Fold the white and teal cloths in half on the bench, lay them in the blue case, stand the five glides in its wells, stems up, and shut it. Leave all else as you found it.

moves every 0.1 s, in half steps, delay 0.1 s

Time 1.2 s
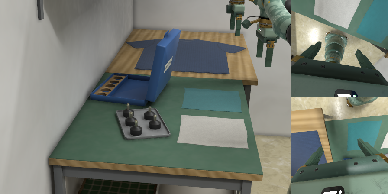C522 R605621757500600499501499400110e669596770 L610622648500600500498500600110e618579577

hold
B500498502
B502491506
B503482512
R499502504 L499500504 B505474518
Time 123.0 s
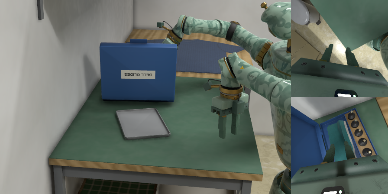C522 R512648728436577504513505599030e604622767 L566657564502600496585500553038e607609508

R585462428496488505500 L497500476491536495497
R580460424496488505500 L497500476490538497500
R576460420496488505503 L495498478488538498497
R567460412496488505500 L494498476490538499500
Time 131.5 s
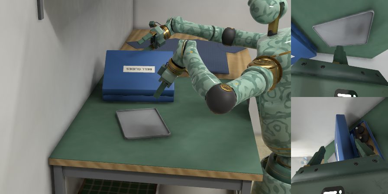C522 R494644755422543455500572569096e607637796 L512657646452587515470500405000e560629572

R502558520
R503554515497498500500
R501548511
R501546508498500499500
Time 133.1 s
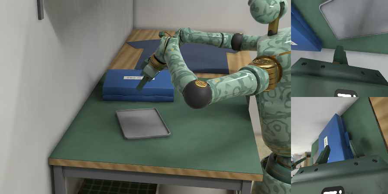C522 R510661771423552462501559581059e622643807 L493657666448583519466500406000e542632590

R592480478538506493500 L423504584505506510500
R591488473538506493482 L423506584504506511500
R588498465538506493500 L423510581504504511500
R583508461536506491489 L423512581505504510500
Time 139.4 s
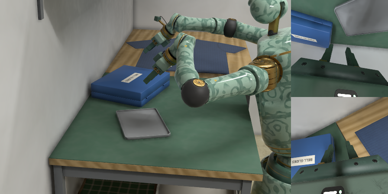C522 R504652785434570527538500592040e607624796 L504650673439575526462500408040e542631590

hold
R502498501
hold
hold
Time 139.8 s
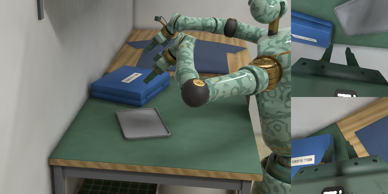C522 R504652785434570527538500592040e608624797 L504650673438575526462500408040e542631590

hold
hold
hold
hold
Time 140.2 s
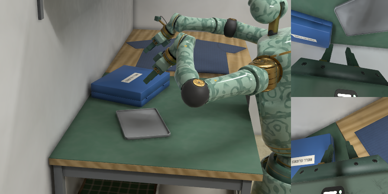C522 R504652785434570527538500592040e608624797 L504650673438575526462500408040e542631590

hold
hold
hold
hold
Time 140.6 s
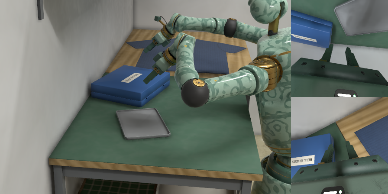C522 R504652785434570527538500592040e608624797 L504650673438575526462500408040e542631590

done
